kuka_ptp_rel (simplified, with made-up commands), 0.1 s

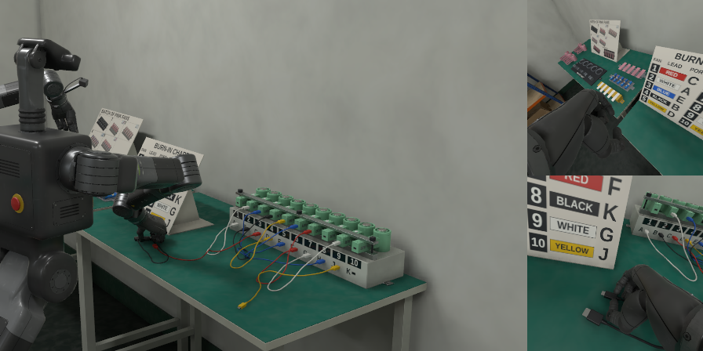R joints 82 -1 -117 84 -145 71 -34, 501 101 -4, 20 35 -91, 87 -49 0, 3, tips 18 33 106, 19 58 108, 6 43 74, -10 40 66, -22 40 59. L joints 137 75 -116 106 -103 83 -96, 473 427 321, 14 -26 -96, -65 -75 10, 13, tips 17 -27 107, 17 -67 108, 7 -43 74, -10 -40 66, -22 -40 59. Torso joints 296. Base. Camera -1015 -1475 776, 78 57 -25, 59 -80 1

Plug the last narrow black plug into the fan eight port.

R: GRIP(2.4)
L: GRIP(13.5)
